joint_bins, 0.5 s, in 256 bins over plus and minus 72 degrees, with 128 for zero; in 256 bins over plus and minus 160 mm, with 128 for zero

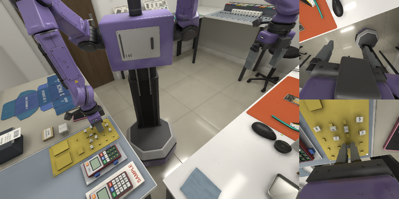R joints 142 11 5 129 134 20 94, 375 -242 23, 0 0 -100, -88 -47 0, 14. L joints 157 -14 -53 117 51 -74 -43, 349 472 257, 0 0 -100, 0 -100 0, 94. Torso joints 778. Base. Camera 807 -6 559, -74 3 -67, 11 99 -7

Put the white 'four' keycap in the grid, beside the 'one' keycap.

128 132 139 112 129 152 116 27 128 128 128 128 128 128 128 255 128 128 128 128
